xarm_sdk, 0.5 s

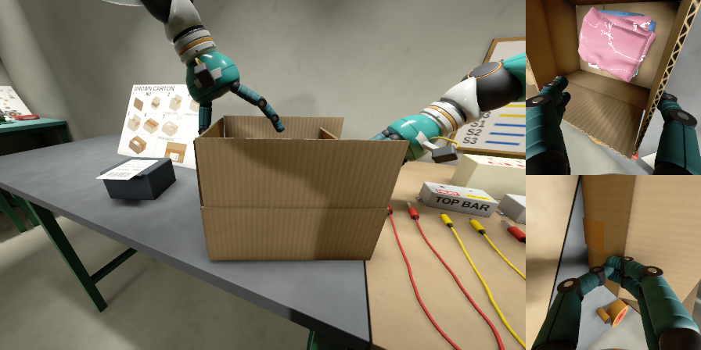R 547 -177 93, 6 72 -70, -15 70 70, 0, tips 0 -8 144, 12 -2 143, -12 -2 143. L 554 49 165, 6 -42 -91, -8 90 -42, 121, tips 0 67 147, 12 -71 147, -12 -71 147. Base. Head 2 25. Camera 200 2 257, 90 3 -43, 3 -100 0
right.set_servo_cartesian([547.4, -176.7, 93.3, 134.7, 8.8, -176.5])
right.set_gripper_position(0)
right.move_thumb(0.0, -8.0, 144.4)
right.move_index(11.5, -1.6, 142.7)
right.move_middle(-11.5, -1.9, 143.5)
left.set_servo_cartesian([554.1, 49.4, 164.8, -155.0, 1.1, -174.2])
left.set_gripper_position(813)
left.move_thumb(0.0, 66.7, 147.0)
left.move_index(11.5, -71.0, 147.0)
left.move_middle(-11.5, -70.9, 146.7)
base.move(0.0, 0.0, 0.0)
head.move(1.6, 25.4)

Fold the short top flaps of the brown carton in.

right.set_servo_cartesian([546.0, -167.9, 92.7, 134.7, 8.7, -176.1])
right.move_thumb(0.0, -6.0, 143.4)
right.move_index(11.5, 6.2, 146.0)
right.move_middle(-11.5, 4.4, 145.7)
left.set_servo_cartesian([551.3, 40.0, 165.9, -151.7, 0.9, -174.4])
left.set_gripper_position(711)
left.move_thumb(0.0, 42.3, 150.1)
left.move_index(11.5, -70.0, 146.1)
left.move_middle(-11.5, -70.0, 146.7)
